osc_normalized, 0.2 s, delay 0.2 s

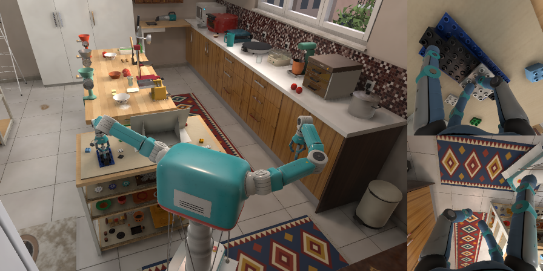R 547 -400 201, 0 1 -100, -8 100 1, 19, tips 0 -16 123, 92 0 112, 0 16 123, -96 0 109. L 190 798 60, 0 1 -100, -74 68 1, 7, tips 0 10 123, 81 0 120, 0 -11 123, -80 0 120. Base. Camera -919 -354 1202, 77 30 -56, 39 -92 4

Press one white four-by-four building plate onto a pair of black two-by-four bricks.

[0.000, 0.000, 0.000, 0.000, 0.000, 0.000, 0.71, 0.000, 0.000, 0.000, 0.000, 0.000, 0.000, 0.000, 0.000, 0.000, 0.000, 0.000, 0.000, 0.008, -0.013, 0.005, 0.002, 0.015, 0.000, 1.00, 0.000, 0.000, 0.000, 0.000, 0.000, 0.000, 0.000, 0.000, 0.000, 0.000, 0.000, 0.000, 0.000, 0.000, 0.000]
